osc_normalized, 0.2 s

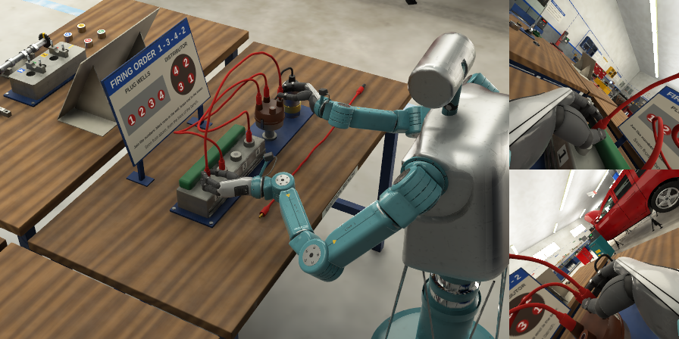R 680 -181 976, 93 35 -9, 34 -94 -3, 12, tips 16 33 124, 24 60 125, 6 60 125. L 693 239 933, 96 -25 -9, -26 -97 -1, 11, tips 15 -34 124, 24 -60 125, 8 -60 125. Base. Camera -290 1657 2339, 39 -67 -63, -87 -50 -1

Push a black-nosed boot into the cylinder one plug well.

[0.004, 0.004, -0.054, -0.038, 0.005, 0.001, 1.00, 0.005, 0.022, -0.020, 0.002, -0.006, 0.000, -0.001, -0.015, -0.012, 0.004, 0.003, -0.059, -0.007, 0.013, 0.001, 1.00, 0.014, -0.022, -0.013, -0.001, 0.010, -0.006, -0.001, 0.013, -0.007, 0.000, 0.000, 0.000]
